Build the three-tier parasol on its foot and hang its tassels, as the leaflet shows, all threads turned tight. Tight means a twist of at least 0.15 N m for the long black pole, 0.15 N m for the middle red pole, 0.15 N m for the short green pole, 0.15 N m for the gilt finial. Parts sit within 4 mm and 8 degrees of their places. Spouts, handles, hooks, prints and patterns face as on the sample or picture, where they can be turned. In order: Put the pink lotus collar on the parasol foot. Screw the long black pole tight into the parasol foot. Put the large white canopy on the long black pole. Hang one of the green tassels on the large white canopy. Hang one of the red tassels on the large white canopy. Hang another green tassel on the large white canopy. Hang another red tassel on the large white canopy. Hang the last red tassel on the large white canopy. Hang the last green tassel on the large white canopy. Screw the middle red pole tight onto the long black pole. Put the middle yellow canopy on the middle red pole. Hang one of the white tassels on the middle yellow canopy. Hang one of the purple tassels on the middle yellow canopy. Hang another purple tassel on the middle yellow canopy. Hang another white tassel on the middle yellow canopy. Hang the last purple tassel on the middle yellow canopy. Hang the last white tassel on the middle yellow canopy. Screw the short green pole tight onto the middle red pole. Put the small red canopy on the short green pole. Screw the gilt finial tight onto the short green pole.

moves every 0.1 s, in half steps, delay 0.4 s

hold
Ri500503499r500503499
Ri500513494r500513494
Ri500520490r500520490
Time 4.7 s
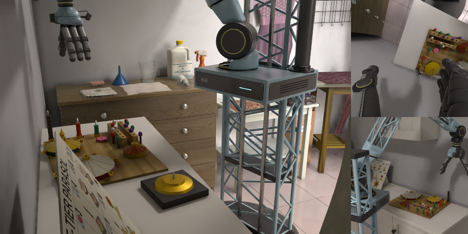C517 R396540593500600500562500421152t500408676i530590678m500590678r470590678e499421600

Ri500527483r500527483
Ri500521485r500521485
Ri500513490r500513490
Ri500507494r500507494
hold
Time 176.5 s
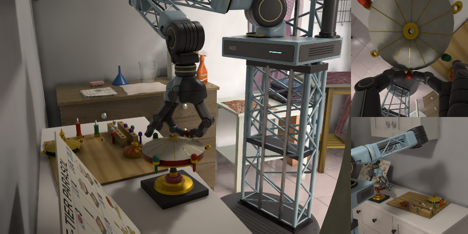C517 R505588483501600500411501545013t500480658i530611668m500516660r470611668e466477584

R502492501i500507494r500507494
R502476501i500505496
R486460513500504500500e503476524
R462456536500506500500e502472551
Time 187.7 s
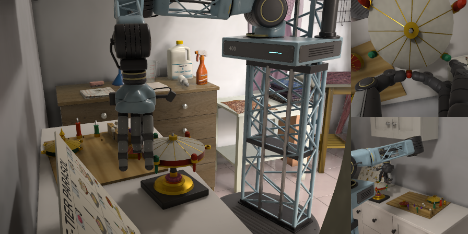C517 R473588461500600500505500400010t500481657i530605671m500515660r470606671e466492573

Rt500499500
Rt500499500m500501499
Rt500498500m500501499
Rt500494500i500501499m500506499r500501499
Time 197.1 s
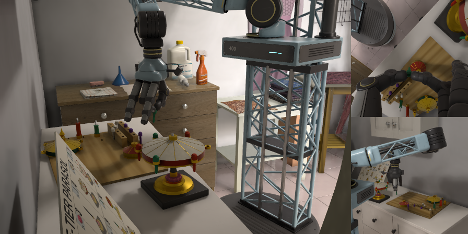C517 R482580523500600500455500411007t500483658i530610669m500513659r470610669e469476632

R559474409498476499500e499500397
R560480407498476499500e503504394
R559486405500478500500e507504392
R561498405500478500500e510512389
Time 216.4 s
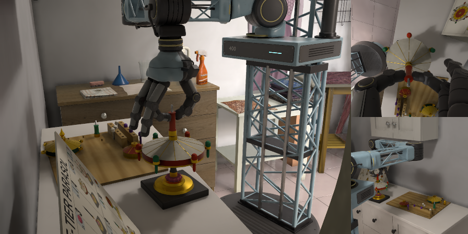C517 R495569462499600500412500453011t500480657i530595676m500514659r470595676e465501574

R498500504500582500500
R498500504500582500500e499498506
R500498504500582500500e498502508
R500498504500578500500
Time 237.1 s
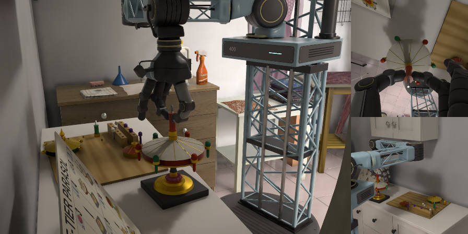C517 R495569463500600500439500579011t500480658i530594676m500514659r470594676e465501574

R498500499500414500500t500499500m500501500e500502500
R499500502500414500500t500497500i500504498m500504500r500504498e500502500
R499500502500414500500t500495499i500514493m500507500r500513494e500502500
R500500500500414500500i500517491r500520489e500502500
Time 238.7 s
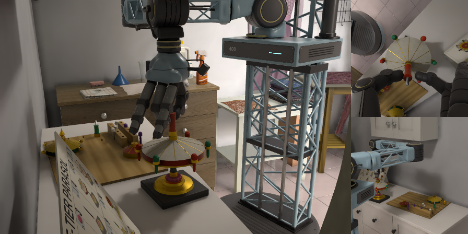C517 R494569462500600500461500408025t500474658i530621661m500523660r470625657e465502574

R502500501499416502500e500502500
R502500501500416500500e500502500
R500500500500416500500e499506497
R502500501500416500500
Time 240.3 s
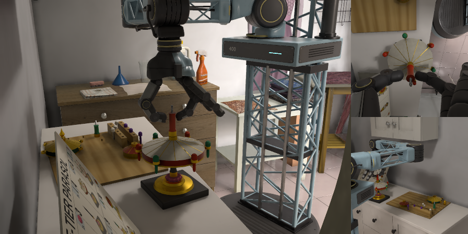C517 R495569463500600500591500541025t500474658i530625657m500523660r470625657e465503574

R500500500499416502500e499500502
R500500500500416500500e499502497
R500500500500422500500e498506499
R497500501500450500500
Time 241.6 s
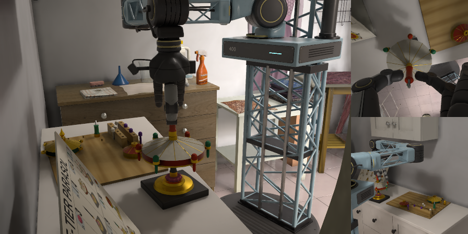C517 R495569463500600500495500600024t500475658i530625657m500522660r470625657e465504575

R500498500500508500500t500503500m500499500
R500500500500532500500t500499500m500498499e498502499
R502500501500558500500t500501498i500497502m500495497r500496503e500504500
R502500501500576500500t500503497i500493506m500491495r500493506
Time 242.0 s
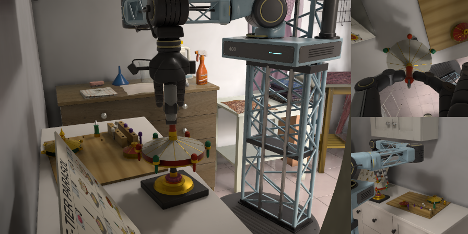C517 R495569463500600500497500600014t500479658i530625657m500517660r470625657e465504575

R503500499500582500500t500504497i500493506m500490495r500493506e499500497
R504498497500584500500t500505498i500492506r500492506
R502498496501584498500i500492506r500492506e500502496
R503498495500584500500i500492506m500490496r500492506e500502496
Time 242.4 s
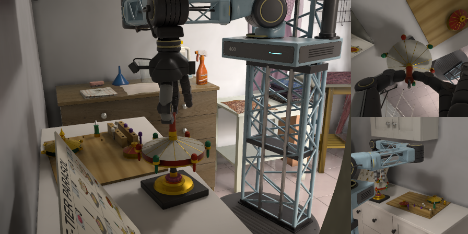C517 R494569463500600500524500597013t500480657i530623659m500516660r470623659e465504575

R503500495500584500500i500492505m500490495r500492505
R501500494500586500500i500492505r500492505e500498496
R501500494501586498500i500492505r500492505e501502494
R500500491500584500500t500503499i500492505r500492505e501504494
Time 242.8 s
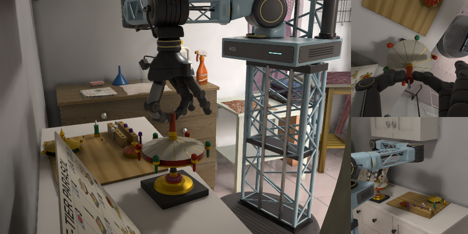C517 R495569464500600500574500567011t500481657i530613666m500516660r470613666e465503575

R499500493500584500500e501500494
R498500492500584500500
R498500492501586498500e501498494
R495500493501586498500
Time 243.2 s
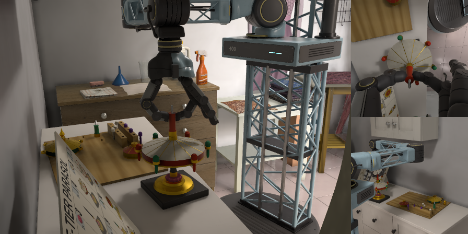C517 R495569464500600500599500513011t500482657i530604672m500516660r470604672e465504575

R497500494501586498500e501504494
R496500495500584500500
R496500495500584500500e499504497
R495500497500584500500
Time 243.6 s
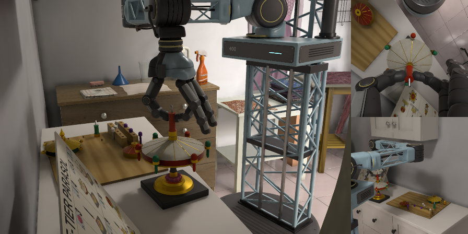C517 R496569463500600500590500455011t500481657i530599675m500516660r470599675e465503575

R496500498501586498500e500500500
R496500498501586498500e500498500
R496500498501584498500e500502500
R496500498500584500500e500498500
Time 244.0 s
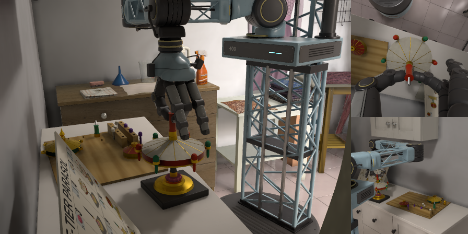C517 R495569462500600500543500410011t500480658i530599675m500515660r470599675e465503574

R496500498500584500500e500500500
R496500498500586500500e500500500
R496500498500586500500e500500500
R498500499500584500500e500498500
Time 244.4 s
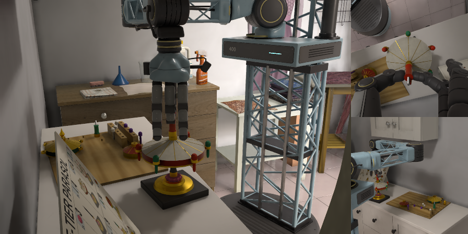C517 R495569462500600500492500400011t500480658i530599675m500514660r470599675e465502574

R498500499500584500500e500498500
R496500498500584500500e500498500
R496500498500584500500e500500500
R497500496498586499500t500506497i500500499m500493497r500499500e500500500
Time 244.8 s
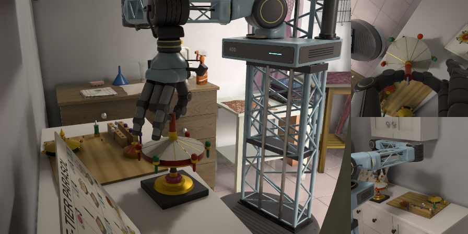C517 R494569463499600500437500423011t500479658i530599675m500513659r470599675e465502574

R497500496498586499500e500498500
R497500496501586498500t500507497i500499500m500494497r500499500e500498500
R497500496501584498500i500496501r500497501e500498500
R497500496500584500500e500500500
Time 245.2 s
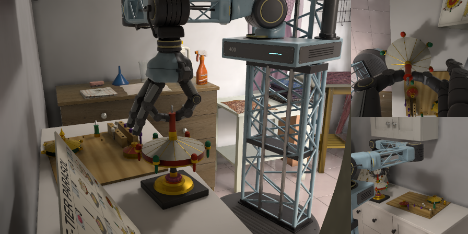C517 R494569463499600500404499471011t500478658i530599675m500513659r470599675e465502574

R496500498500584500500e500498500
R496500498501586498500e500498500
R496500498501580498500e500498500
R496500498500552500500
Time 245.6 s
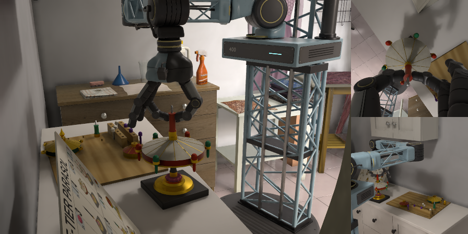C517 R495569463500600500405500530012t500478658i530596676m500513660r470596676e465502575

hold
R495500497500504500500
hold
hold
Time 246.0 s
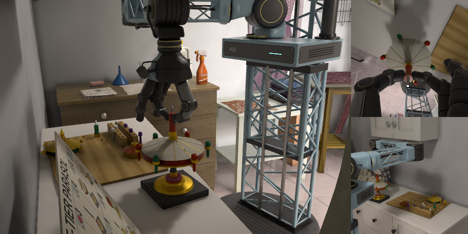C517 R495569463500600500435500576012t500479658i530594676m500514660r470595676e465501575

R500500500
hold
hold
hold
R500500500
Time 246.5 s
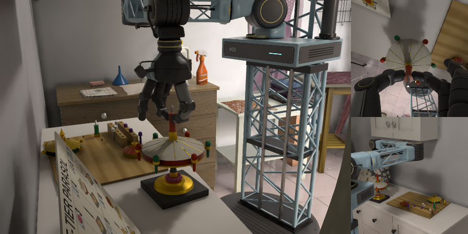C517 R495569463500600500439500579012t500479658i530594676m500514660r470595676e465501575

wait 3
R497500501t500505498m500495498
R496500500500496500500t500501499m500498499
R494500499500468500500t500499500m500501500e500502500
R495500497500436500500e500502500
R496500498500418500500t500499500m500501500e500502500
R498500499500414500500m500501500e500502500
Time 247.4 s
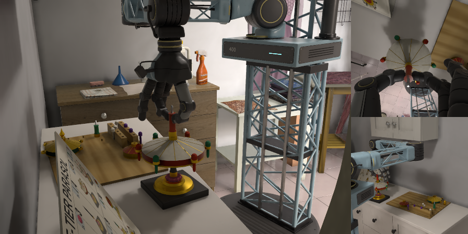C517 R495569463500600500439500579012t500479658i530594676m500514660r470595676e465501575

R500500500500414500500t500497500i500504498m500504500r500504498e500502500
R500500500500414500500t500495500i500513494m500507500r500513493e500502500
R500500500500416500500t500495499i500520489r500517491e500502500
R500500500500416500500i500516490m500504500r500516490e499508502
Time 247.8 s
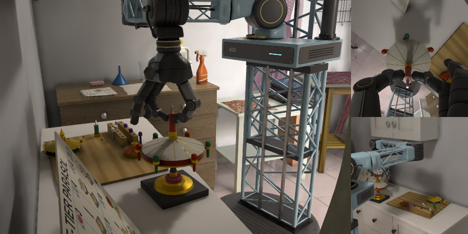C517 R494569463500600500411500546015t500477658i530594676m500515660r470595676e465501575

R501500498500416500500t500500499i500514490r500516489
R501500498500416500500t500502500i500510492r500512491e500500500
R501502498499416502500t500503500i500509493r500508493e500506500
R503500499499416502500i500505496
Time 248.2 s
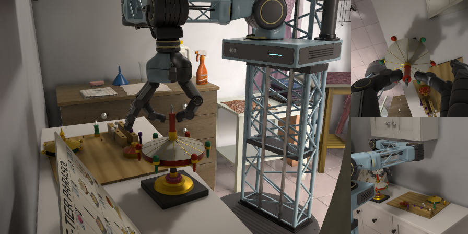C517 R494569462500600500401500487026t500472658i530610668m500522660r470610669e465501574

R503496499500416500500i500503498r500503498e500500500
R502500501500416500500e500504500
R500500500500416500500r500504496e500506500
R500500500500416500500e500500500
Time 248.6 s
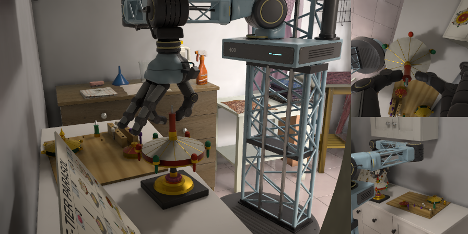C517 R494570462500600500425500433026t500474657i530622658m500523660r470622660e465502574

R503500499500416500500e499506502
R501500498500416500500
R500500500500416500500e500500500
R502500501500416500500e500504500
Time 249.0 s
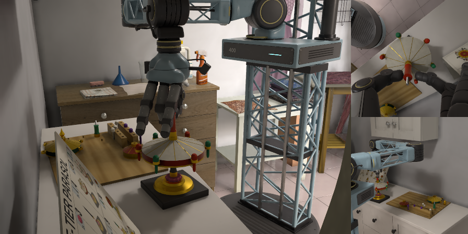C517 R494569462500600500483500401025t500474658i530624657m500523660r470625657e465502574

R502500501500416500500e500506500
R502498501499416502500e500502500
R501500503499416502500
R501500503500416500500e500500500
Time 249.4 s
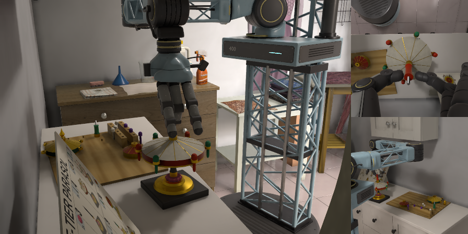C517 R495570462500600500535500406025t500474658i530624657m500523660r470625657e465502574

R499500502500416500500e500502500
R500500500500416500500e500504500
R500500500500416500500e500500500
R502498501500416500500e499504502
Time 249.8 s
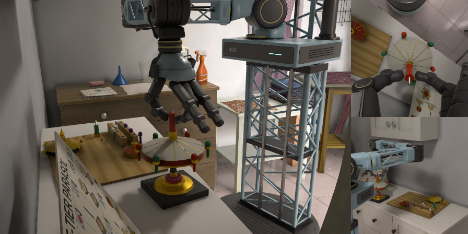C517 R495569462500600500581500442025t500474658i530624657m500523660r470625657e465503574

R501500503499416502500
R499500502499416502500e500500500
R499500502500416500500e500504500
R500500500500416500500e500506500
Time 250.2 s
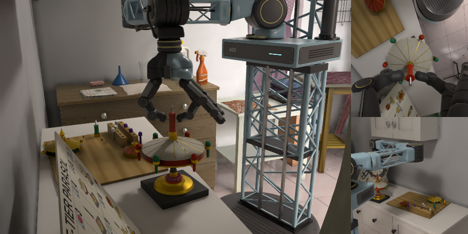C517 R495569462501600500600499498025t500474658i530624657m500523660r470625657e465503574

R499500502500416500500e500500500
R499500502499416502500e500500500
R497500501499416502500e500500500
R497500501500416500500e500502500
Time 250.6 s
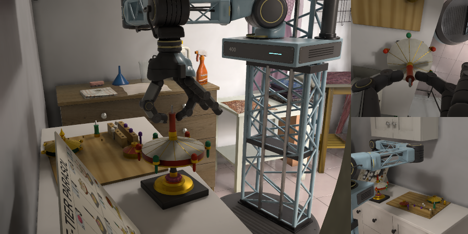C517 R495569463501600500584499555025t500474658i530624657m500523660r470625657e465504575

R499498502500416500500e500500500
R500500500500422500500
R500500500500450500500e499502502
R500500500500480500500
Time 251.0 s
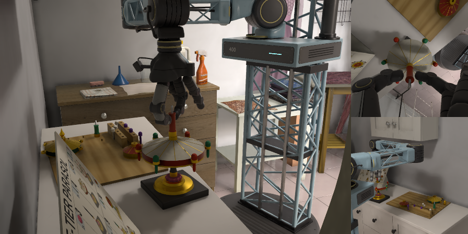C517 R495570463500600500539500592025t500474658i530624657m500523660r470625657e465504575

hold
hold
hold
R500500500500502500500t500503500m500496500
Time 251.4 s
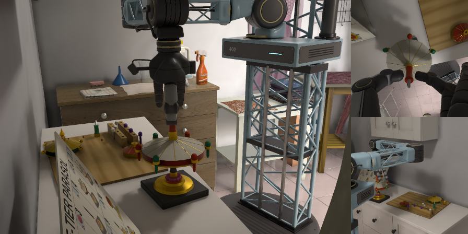C517 R495569463501600500495500600025t500474658i530624657m500523660r470625657e465504575

Rt500505500m500495500
R500498500500504500500m500495500
Rt500504500m500495500
R500500500500504500500t500503500m500495500
Rt500499500m500498500
